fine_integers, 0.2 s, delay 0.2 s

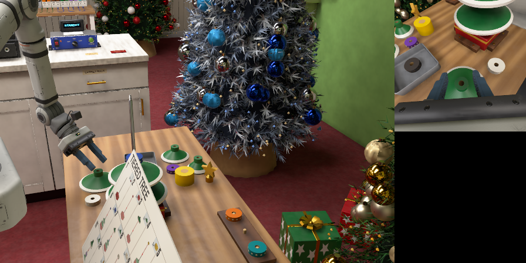R 432 231 796, 40 -65 -64, -85 -52 -1, 48. Camera 83 -911 1429, 49 77 -41, 84 -54 0
43165,23084,79591,22049,-12407,10297,4753

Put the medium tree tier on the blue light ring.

43213,22997,77766,22053,-12401,10295,4753
